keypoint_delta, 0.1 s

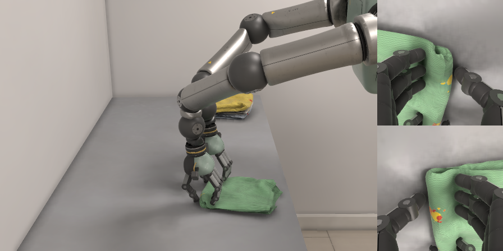R 62 736 1563, 11 99 -10, 95 -14 -29, 37, tips 0 -28 145, 23 27 146, 0 26 146, -23 27 146. L 27 737 1434, 14 99 4, -97 13 22, 37, tips 0 28 145, 23 -27 147, 0 -26 147, -23 -27 146. Base. Camera 763, -1 33 94, 100 3 0

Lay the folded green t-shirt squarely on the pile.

R500501500495500502504499499t500500500i500499500m500500500r500499500 L500502500496500501504499499t500499499i500500500m500500500r500499500
